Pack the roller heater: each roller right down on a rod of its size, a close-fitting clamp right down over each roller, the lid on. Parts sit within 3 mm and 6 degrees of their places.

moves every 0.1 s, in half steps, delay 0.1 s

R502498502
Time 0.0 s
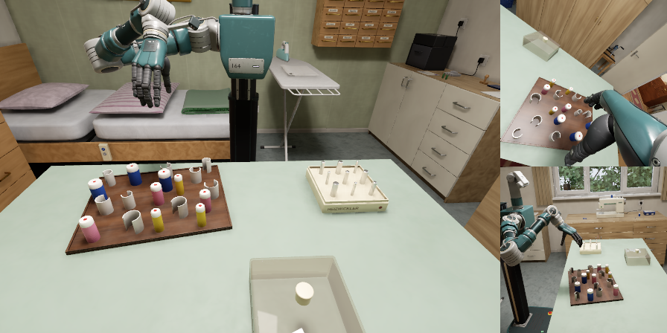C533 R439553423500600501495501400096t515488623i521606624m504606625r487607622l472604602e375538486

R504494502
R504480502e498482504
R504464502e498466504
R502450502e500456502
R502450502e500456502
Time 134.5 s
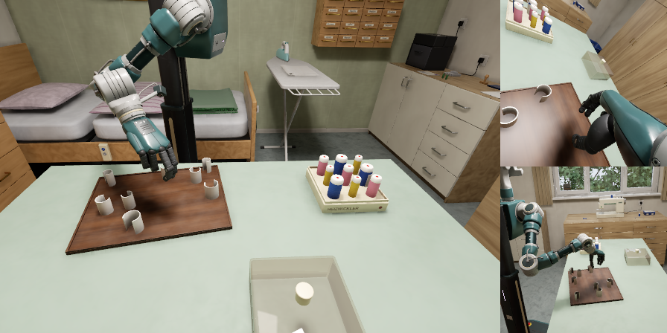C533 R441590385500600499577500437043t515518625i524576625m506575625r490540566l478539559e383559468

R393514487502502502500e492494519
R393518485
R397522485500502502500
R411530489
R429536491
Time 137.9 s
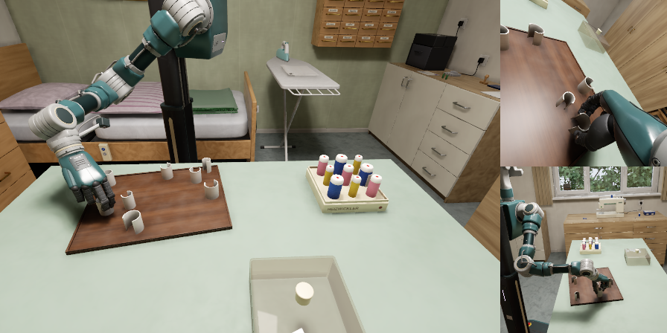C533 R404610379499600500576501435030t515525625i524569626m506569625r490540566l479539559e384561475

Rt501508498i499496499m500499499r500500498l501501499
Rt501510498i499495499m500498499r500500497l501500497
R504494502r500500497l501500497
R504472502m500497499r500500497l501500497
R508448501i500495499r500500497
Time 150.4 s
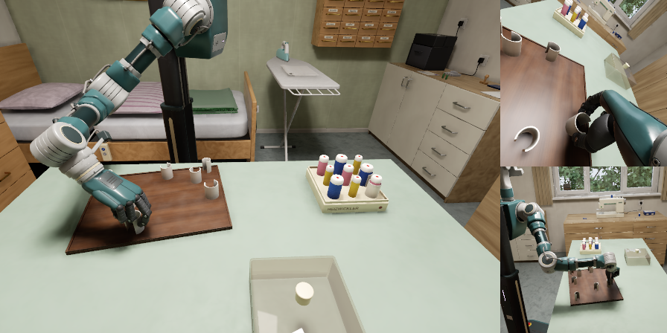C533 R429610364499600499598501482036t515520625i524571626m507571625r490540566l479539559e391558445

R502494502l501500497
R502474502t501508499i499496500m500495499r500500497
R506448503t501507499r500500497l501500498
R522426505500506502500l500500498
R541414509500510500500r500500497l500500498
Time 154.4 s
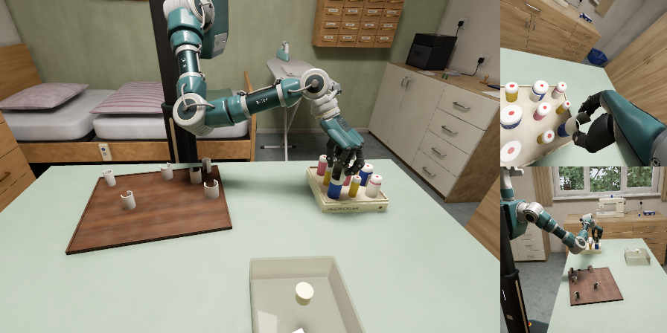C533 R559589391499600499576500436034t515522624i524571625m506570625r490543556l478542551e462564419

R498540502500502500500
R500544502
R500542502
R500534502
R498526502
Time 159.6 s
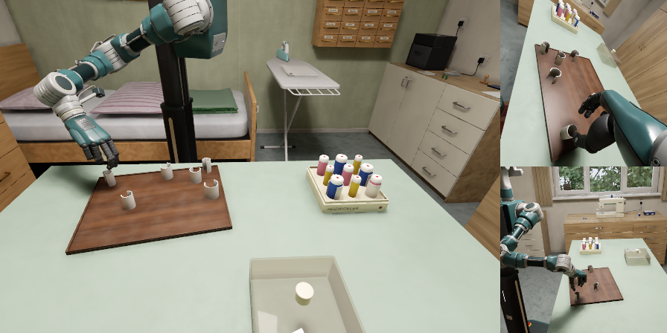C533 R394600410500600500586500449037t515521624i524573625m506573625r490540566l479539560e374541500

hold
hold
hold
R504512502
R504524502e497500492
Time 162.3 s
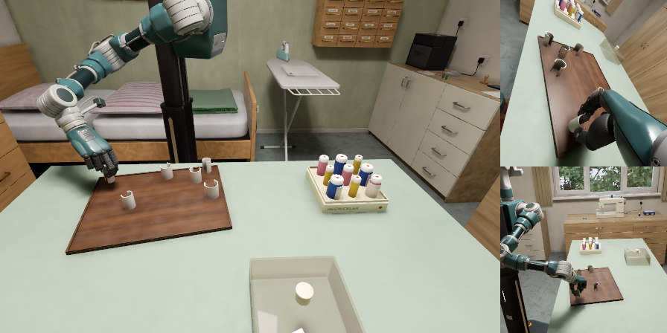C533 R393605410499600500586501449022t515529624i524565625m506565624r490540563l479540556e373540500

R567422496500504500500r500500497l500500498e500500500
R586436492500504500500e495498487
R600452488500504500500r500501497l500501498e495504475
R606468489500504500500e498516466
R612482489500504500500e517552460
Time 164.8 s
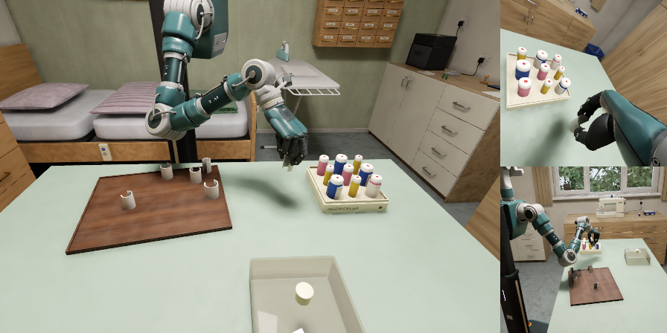C533 R529584396498600499574501433022t515529624i524565626m506565625r490542556l478542551e440574430

R610498493500504498500
R608498493500504498500
R606498493500504498500
R597500494498504498500
R583500496
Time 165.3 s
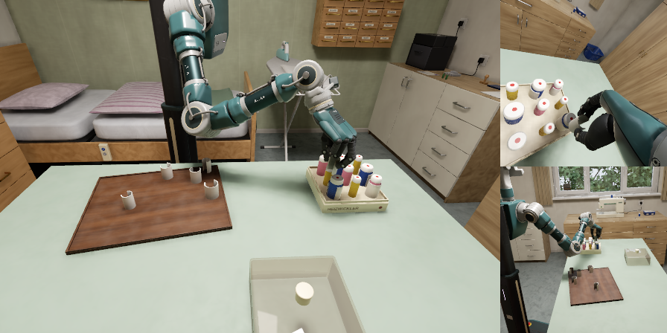C533 R558584393498600500571501430022t515529624i524565626m506565625r490542556l478542551e468570428

R564500500500502498500
R546498500
R526498503
R508500503
hold
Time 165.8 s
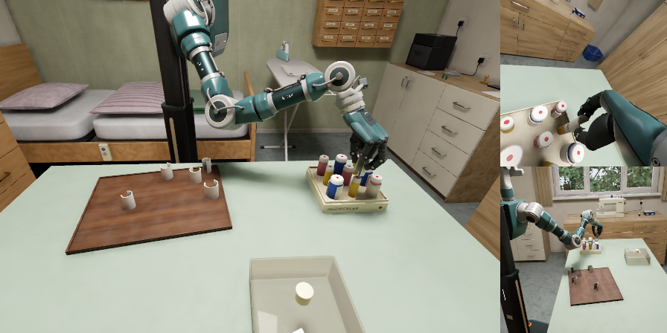C533 R573584392499600499570500429022t515529624i524565626m506565625r490542556l478542551e482566430

hold
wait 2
R498498504
R495498505
hold
hold
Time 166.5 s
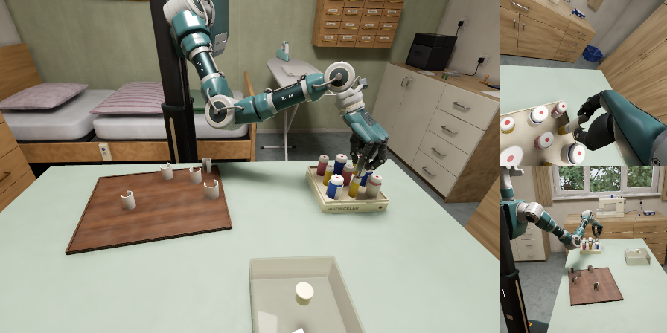C533 R573584392499600499570500429022t515529624i524565626m506565625r490542556l478542551e482566430

hold
R498508504
R498518504
R498522504
R498518502
R498524504
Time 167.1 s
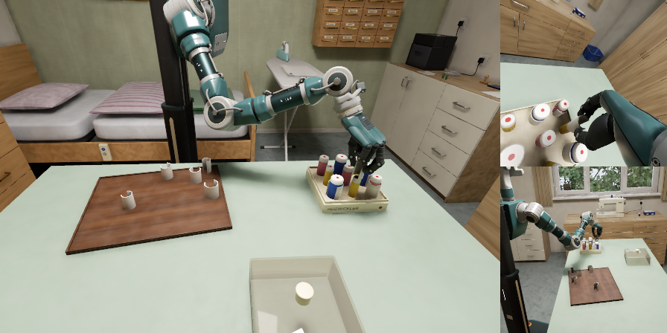C533 R573587392499600499570500429022t515529624i524565626m506565625r490542556l478542551e481567430

R498534504
R500542502
R500544502
R500540502
R498534502
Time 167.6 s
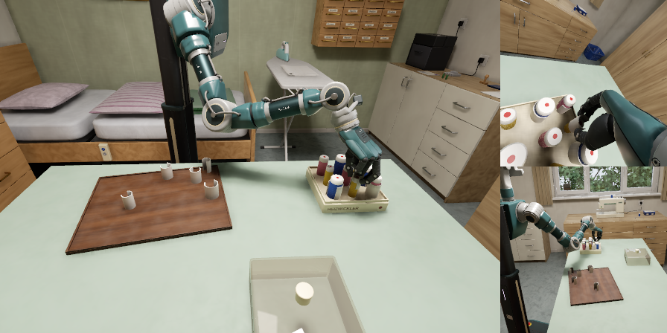C533 R573597392499600499570500429022t515529624i524565626m506565625r490542556l478542551e479569432

R498526502
R498520504
R500510504
hold
hold
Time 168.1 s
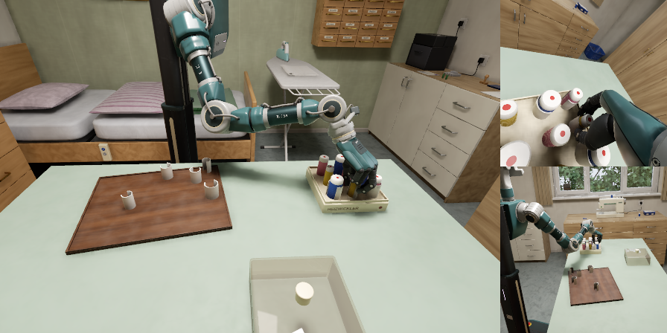C533 R573604392499600499570500429022t515529624i524565626m506565625r490542556l478542551e478571434

Rt500505499i500497499m500498500
R498500502t501500500i500499500m500499500
Rt500499500i500501500m500501500
Rt500499500i500502500m500502500
Rt500498500i500503500m500503500
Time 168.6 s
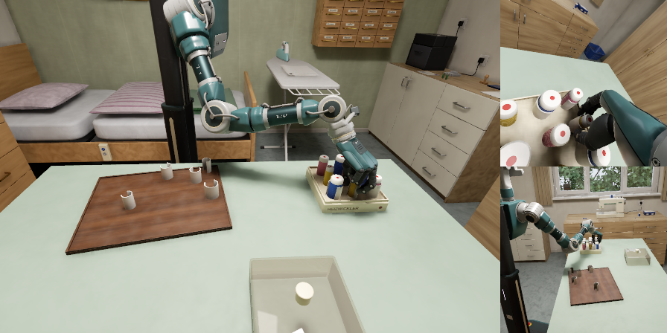C533 R573604392499600499570500429025t515527624i524566626m506566625r490542556l478542551e478571434

Rt500498500m500503500
Ri500503500r500500501l500499501
Rr500500503l501498503
R500484502t500499500r500499504l501498506
R500460502r500499507l500499503
R481442504500496500500t500494500i500505500m500505500l501498503
R451438506500488500500t500490500i500509500m500510500r500499505l501499503
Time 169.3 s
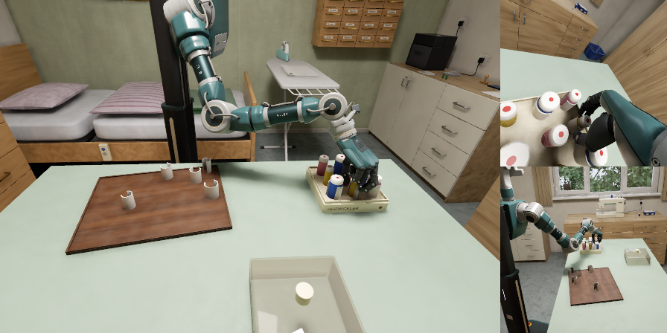C533 R573601392499600499570500429030t515525624i524570626m506569625r490541561l478540556e478570433

R419454506500480500500r500500502l501499503
R398476508500474500500m500505500r500500502
R386492508500470500500l500500501
R384498510500470500500
R384500510500470502500
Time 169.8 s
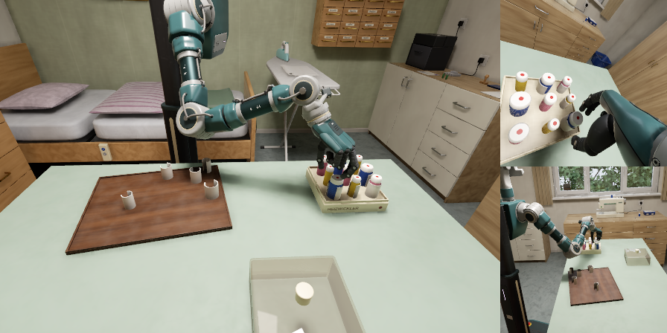C533 R553591393500600499582500443049t515515624i524579626m506579625r490540566l479539559e458572427

R386500510502468502500
R384500510502468500500
R384500510500470500500
R384500510500470502500e392482525
R384502508502470502500e401480534
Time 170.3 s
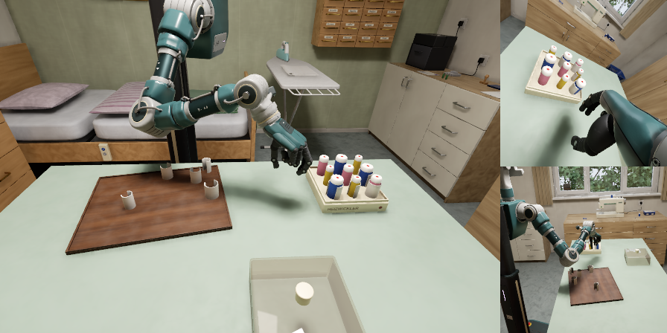C533 R523591395500600499594500467049t515515624i524579626m506579625r490540566l479539559e426569427

R384506508502470502500e406480541
R384508510500468500500
R386514510500468500500
R388518509500470502500
R398524508502472502500
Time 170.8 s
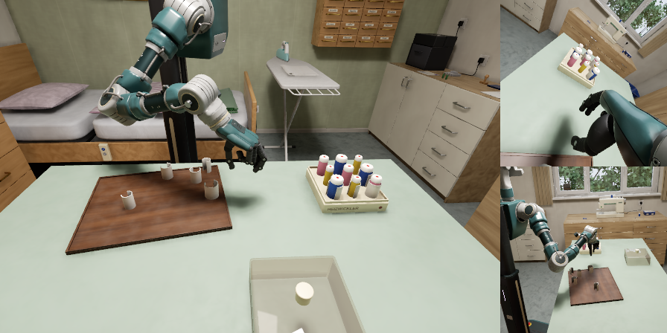C533 R493592397500600499600500495049t515515624i524579626m506579625r490540566l479539559e402564438

R414532508502476502500
R437538504502480502500
R461542503500486502500
R484532502500492500500
R496516503500496500500
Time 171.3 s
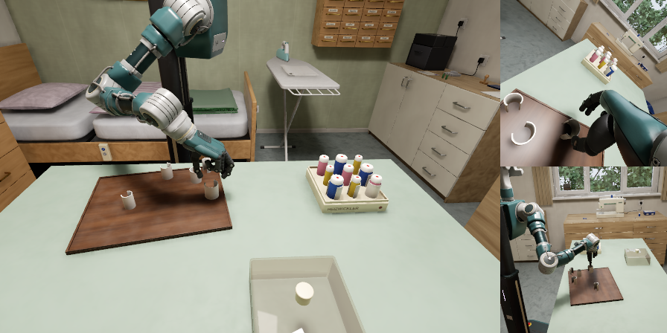C533 R473601398499600500599501515049t515515624i524579626m506579625r490540566l479539559e391560447

hold
hold
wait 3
R502500500
R504500498
hold
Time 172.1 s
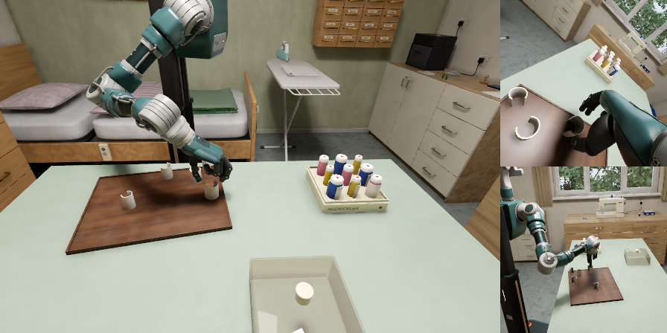C533 R472603398499600500599501517049t515515624i524579626m506579625r490540566l479539559e391560448

hold
hold
R500512504
R502524504
R502530502
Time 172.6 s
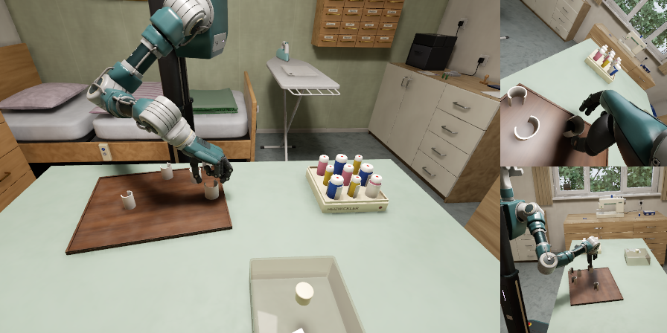C533 R472605398499600500599501517049t515515624i524579626m506579625r490540566l479539559e391560448

R502528502
R502522502
R502512502
hold
hold
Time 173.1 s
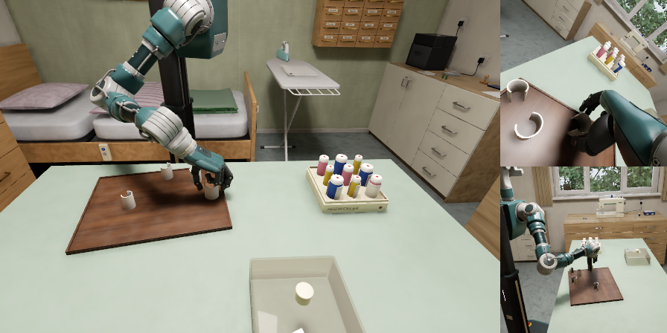C533 R473610398499600500599501517049t515515624i524579626m506579625r490540566l479539559e392562449

Rt500503500i500497500m500498500
Rt500509500i500491500m500492500
Rt500502500i500499500m500499500
Rt500506499i499497499m500498499r500500499l500500499
Rt500502500i500495500m500497500l500500501
Rt500503500i500495500r501500500
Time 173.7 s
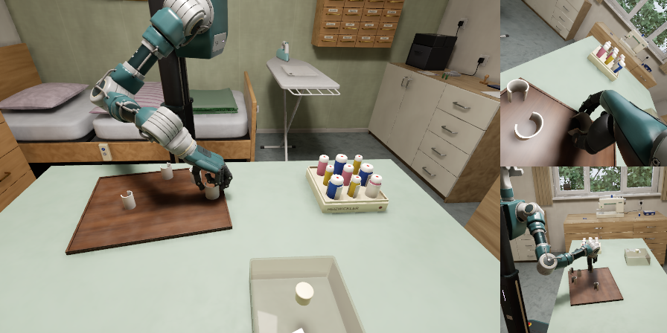C533 R473610399499600500599501517039t515521624i524574625m506575625r490540566l478539559e392562449

Rt500498501i500501500m500496501r500500501
Rt501500500i500498499m500501500
Rt501505499i499496499m500499499r500500499l501500499
Rt501509499i499494500m500497499r500500497l501500497
R502496500t500505500i499496500m500498500
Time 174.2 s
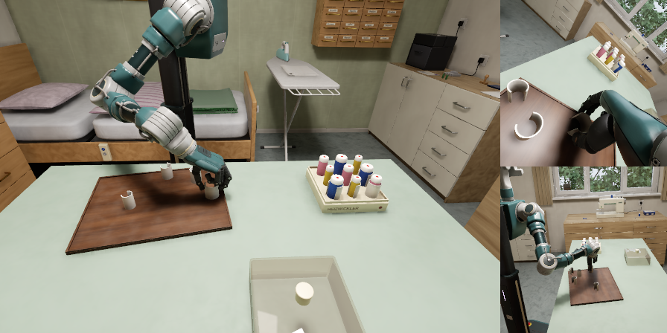C533 R472610399499600500599501517036t515521624i524571625m506572625r490540566l479539560e392562449

R502474502500502500500r500500497l501500497
R506448503500506500500t500506499i500496499m500498499r500500497l501500497
R523424507500512500500t500508498i500495499r500500497
R543414511500520500500r500500497l500500498
R567420514500524500500t500509498i499494499m500496499r500500497l500501498
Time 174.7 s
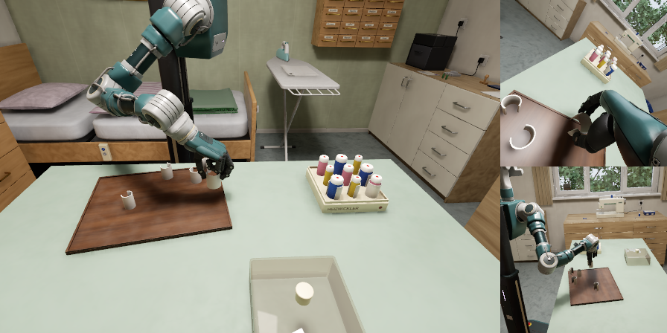C533 R476598399499600500599501511035t515521624i524571626m506571625r490540561l479539555e391560447

R586436519500526500500i499493499l500501498e542512455
R602454522500526500500t501510499r500501498l500501498e557518448
R610468523500526500500m500496499e567518444
R612480524500526500500r500501498l500501499e575516445
R612488526500526498500t502512497i499493498m500495499r499501499l500501499e585518450
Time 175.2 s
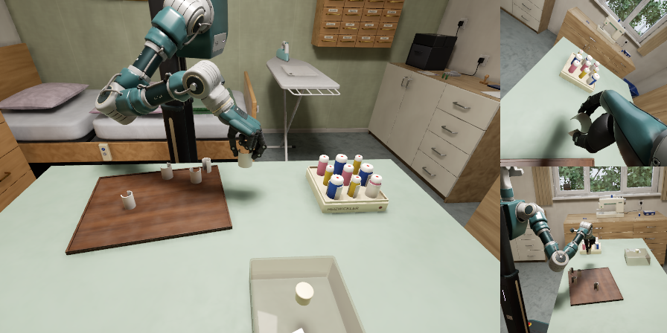C533 R500585404499600500599501487034t514521625i524570626m506571625r490541558l479540552e403563436

R613494528500526498500r499501499e592520455
R614496526498526498500r499501499l500501499e601520462
R612498526498528498500t501512498r500502499e610522473
R612498526500528498500e617524486
R611500528500526498500e623522499
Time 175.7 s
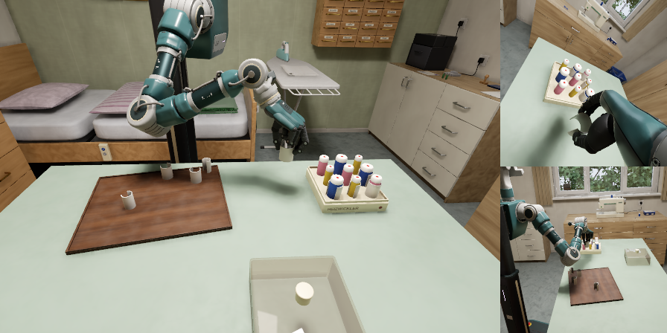C533 R529584411499600499593501464034t515521624i524570625m506570625r490543556l478542551e429568424

R611498528500524498500e624518511
R609498527500524498500e624514521
R608496527498524498500
R598498526498522500500
R582498522498520500500
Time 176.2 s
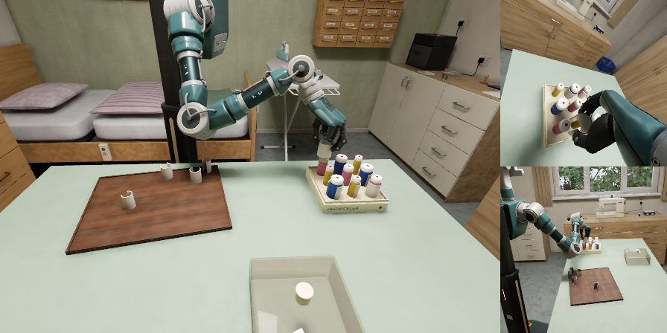C533 R559584417499600499583500444034t515521624i524570625m506570625r490543556l478542551e461572428

R565498516500516498500
R547498514500510498500
R525498507
R507498505
hold
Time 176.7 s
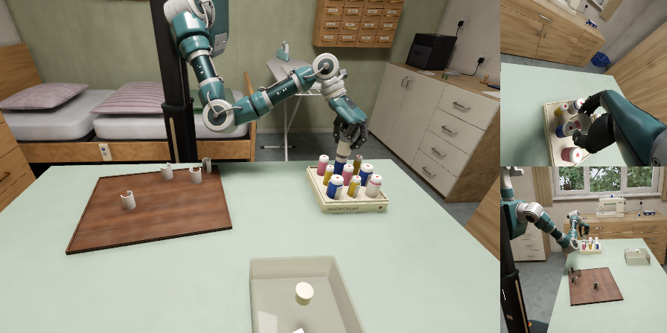C533 R572584420499600499576500436034t515521624i524570625m506570625r490543556l478542551e478571434

hold
hold
R498498502500502500500
R496498503
R496498503
hold
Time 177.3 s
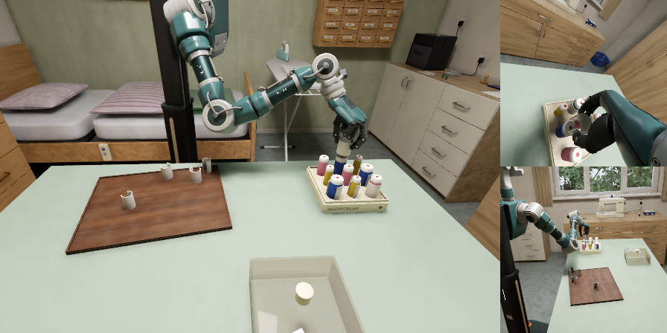C533 R572584420499600499576500435034t515521624i524570625m506570625r490543556l478542551e478571434

hold
hold
R500510502
R502520504
R502522504
R500520504
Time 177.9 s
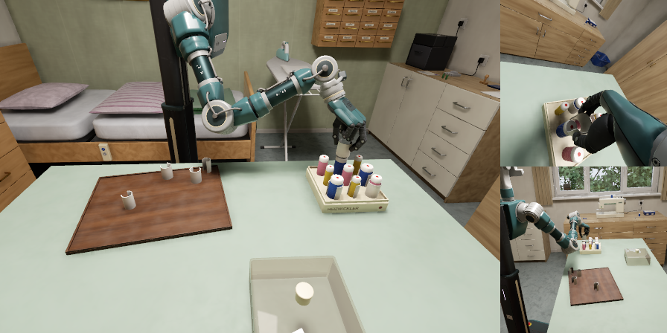C533 R572587420499600499576500435034t515521624i524570625m506570625r490543556l478542551e477572435

R500524502
R500532502
R498542502
R498546502
R498542502
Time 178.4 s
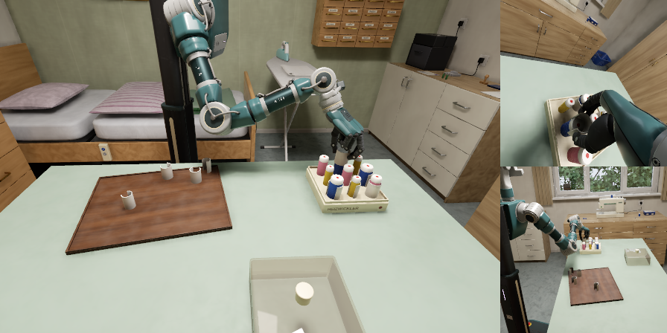C533 R572595420499600499576500435034t515521624i524570625m506570625r490543556l478542551e475574436

R498534502
R500526502
R500520502
hold
R498504502
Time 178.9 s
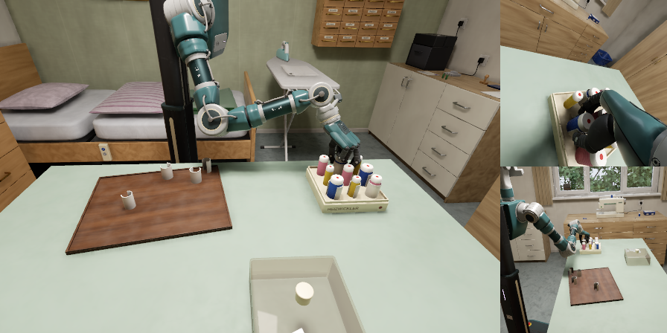C533 R572603420499600499576500435034t515521624i524570625m506570625r490543556l478542551e473576438

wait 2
Rt500509498i499495499m500497499
Rt500503500i500498500m500499500
Rt500499500i500501500m500501500
Rt500499500i500501500
Rt500499500i500502500m500502500
Rt500498500i500503500m500503500
Rt500497500i500503500m500503500
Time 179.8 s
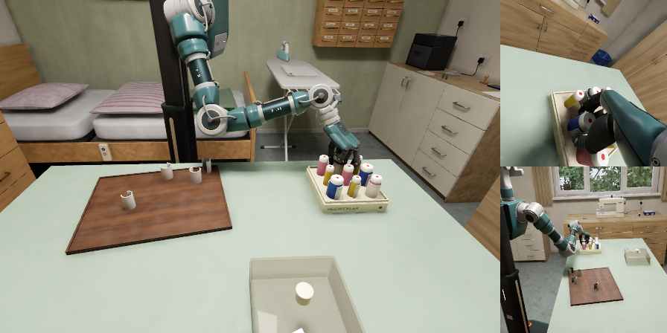C533 R572604420499600499576500435038t515519624i524571625m506571625r490543556l478542551e472576438

Rt500498500i500503500m500503500
Rt501500500i500502500r500500503l500499501
Rt500501500r500498506l501498505
R500494502r500496505l500498504
R500472502r500498505l501499506
R494448501t500503500i500498500m500498500r500499505l500499505
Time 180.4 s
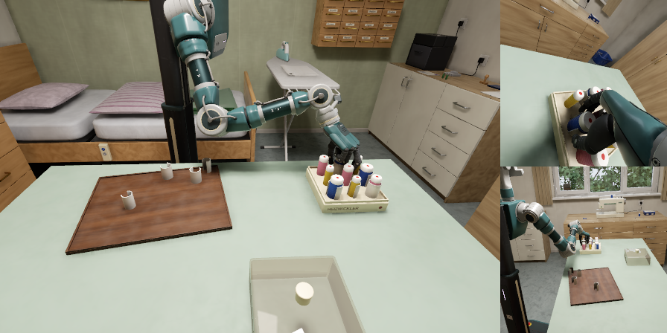C533 R572604420499600499576500435043t515517624i524575625m506575625r490541561l478540555e472576438

R468436496500506500500t500505500m500499500
R439440489500512500500t500502500m500499500
R411458483500516500500t500503500i499498500m500499500
R396480479500518502500t500499500i500499500e422506480
R388494478500520502500t500499500e411506485
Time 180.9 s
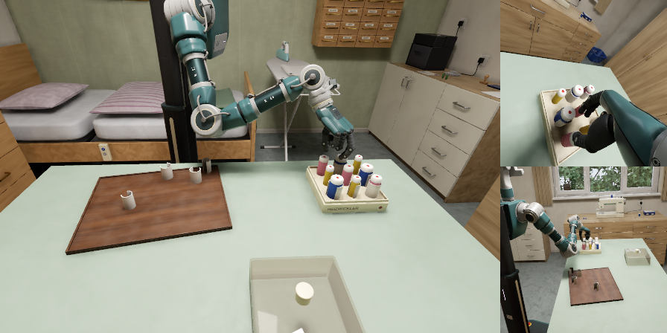C533 R561591418500600499571499430038t515521624i524573625m506574625r490540566l478539559e467575434

R388498476500522502500t500499500e408504491
R388500478500522502500
R388500478500522502500
R388500476500522500500
R388500476500522500500
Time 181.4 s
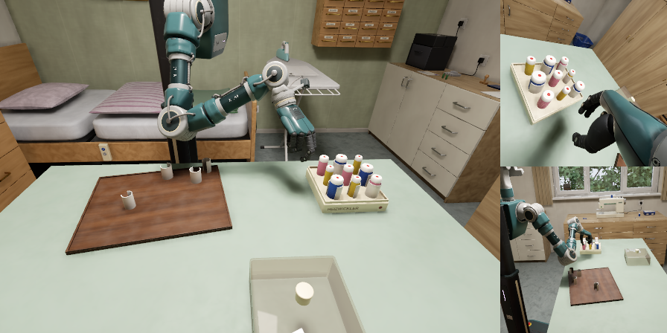C533 R532589411499600499557500418037t515520624i524572625m506573625r490540566l478539559e443576433

R386502478500522502500
R386502478500520502500
R388500478500520502500
R388500478500522502500e411482539
R390500479500522502500
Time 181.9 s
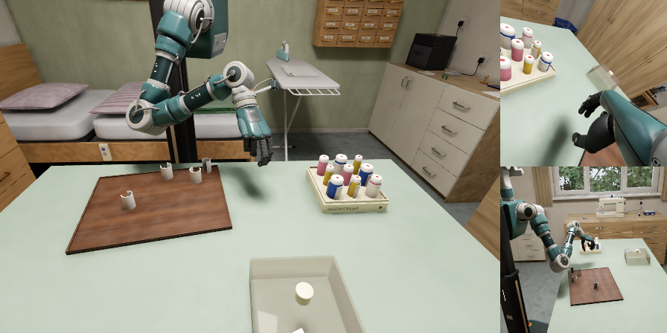C533 R503589404500600499541500409037t515520624i524572625m506573625r490540566l478539559e418575440

R390500479500522502500
R388500478500522502500
R390500479500522502500
R390502479500520502500e436472565
R392502479498520500500e442468563
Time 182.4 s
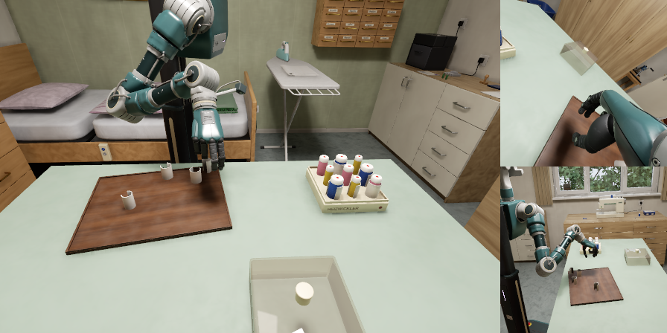C533 R474589398499600500522500402037t515520624i524572625m506573625r490540566l478539559e398570455

R392504477498522500500e450470564
R392506477500522502500
R392510479500520502500
R392514479500520500500
R394518479500520500500
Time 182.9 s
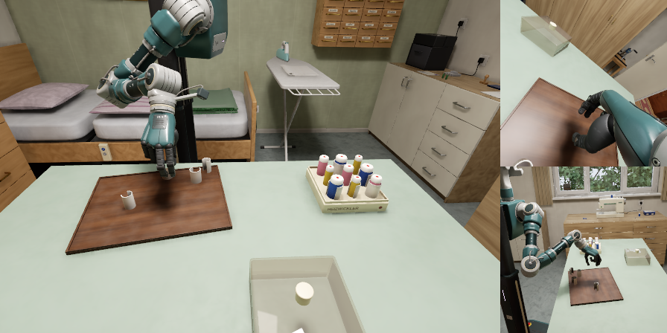C533 R445591391499600500504500400037t515520624i524572625m506573625r490540566l478539559e385562472

R400522480500520502500
R416530482498518502500
R433536486498516502500e497496522
R457540493500512502500
R476536497500510500500
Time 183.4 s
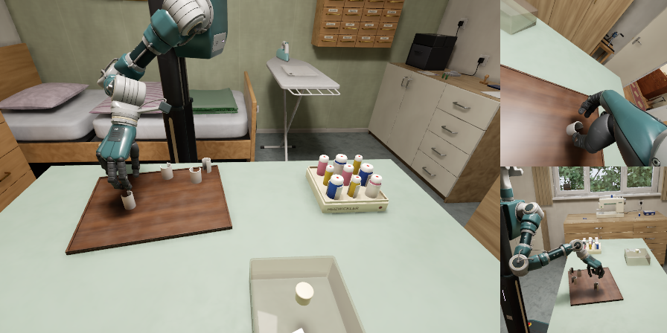C533 R421597386499600500487500401037t515520624i524572625m506573625r490540566l478539559e382559482

R492524499
hold
hold
hold
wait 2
R506498499
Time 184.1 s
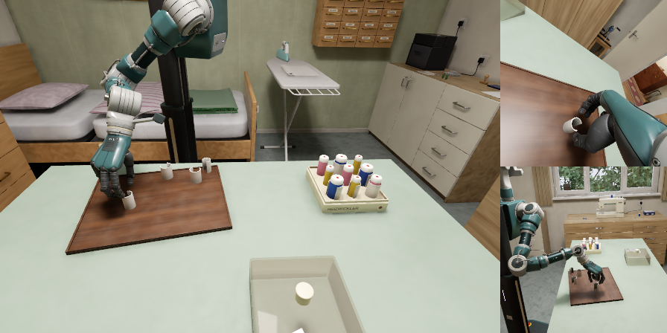C533 R417603385499600500483500402037t515520624i524572625m506573625r490540566l478539559e383560484

hold
hold
hold
R502510502
R500522502
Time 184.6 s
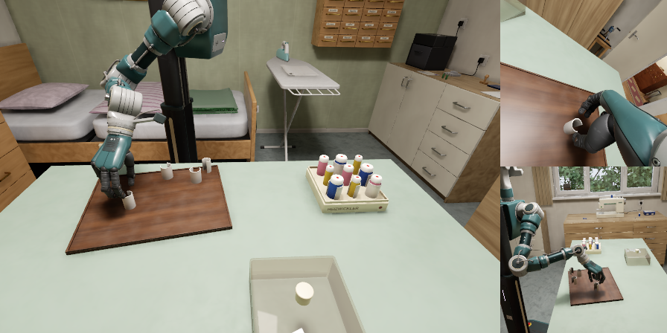C533 R418603385499600500483500402037t515520624i524572625m506573625r490540566l478539559e383560483

R500530500
R502528500
R502520502
R502512502
R502506502
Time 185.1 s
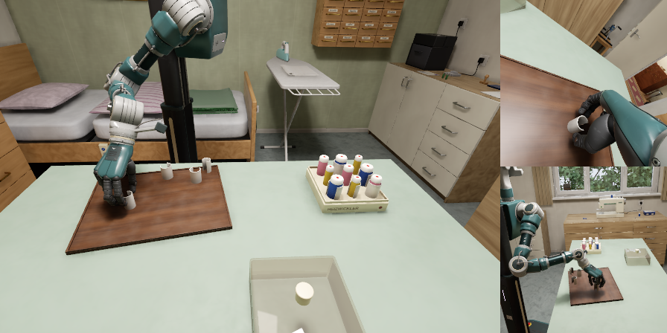C533 R417609385499600500483500402037t515520624i524572625m506573625r490540566l478539559e385562484

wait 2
Rt500503500i500497500m500498500
Rt500509500i500495500m500492500
Rt500510500i500495500m500490500
Rt500505500i500495500m500495500
Ri500495500
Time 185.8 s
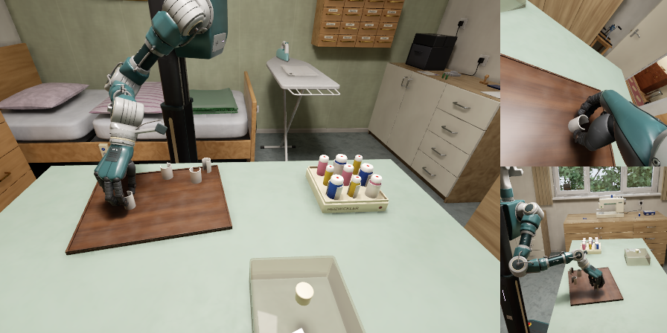C533 R418610385499600500483500402025t515527625i524568625m506567625r490540566l478539559e386563485

Rt500503499i499499500m500499500
Rt501508498i499498499m500496499r500500499l501500499
Rt501510498r500500497l501501497
R502496500t501508498i500497499
R504474500t500508498i500496499m500495498r500500497l501500497
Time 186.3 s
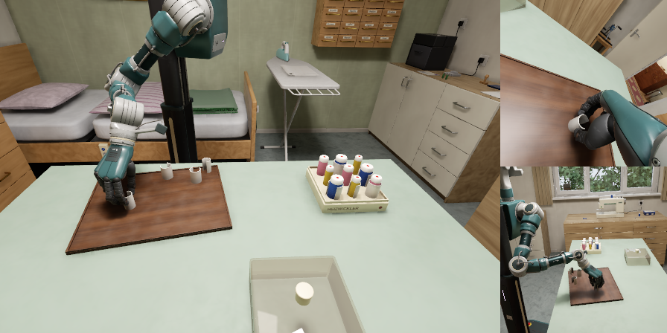C533 R418610385499600500483500402022t515529624i524567625m506566625r490540565l479539558e386563485

R508446503500496500500r500500497l500500498
R523424507500490502500l500500498
R543414509500484502500r500500497l500501498
R569420514500480500500e481478459
R586434519500480500500t501510498i499495499r500501497l500501498e490488450
